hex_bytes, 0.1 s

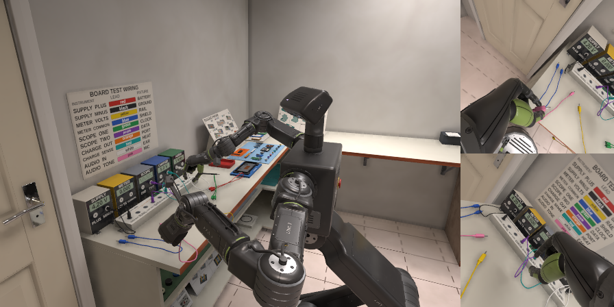R -190 510 1181, -34 93 15, -94 -35 5, 10, tips 15 29 124, 15 65 126, 6 44 74, -10 41 66, -21 40 59. L -186 520 814, 5 54 84, 80 -53 30, 2, tips 14 -34 125, 16 -56 125, 7 -45 63, -10 -42 57, -22 -42 51. Base. Camera 665, -1 32 95, 100 2 0

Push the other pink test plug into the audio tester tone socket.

805803801800800800E3B8008008008008008008008008008008008008008008007FF7FB7FE800800800FFF800800800800800800800800800800800800800800800800800800
